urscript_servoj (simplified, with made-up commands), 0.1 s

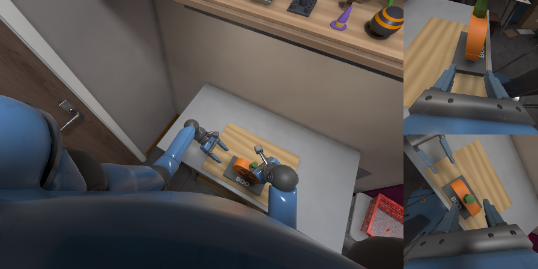R joints -12 -25 138 0 -88 138, 356 -159 270, 42 9 -90, 74 -61 28, 56. L joints -7 10 65 54 -88 72, 420 -5 126, -22 -79 -57, -96 27 0, 67. Torso joints 823. Base. Camera 91 17 969, 44 12 -89, 26 -96 0
right: servoj([-0.2027, -0.4377, 2.4080, 0.0016, -1.5307, 2.4137])
right: rq_move(102)
left: servoj([-0.1147, 0.1661, 1.1325, 0.9425, -1.5431, 1.2593])
left: rq_move(75)
set_torso([0.823])
set_base([0.000, 0.000, 0.0000])

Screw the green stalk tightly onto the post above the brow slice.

halt
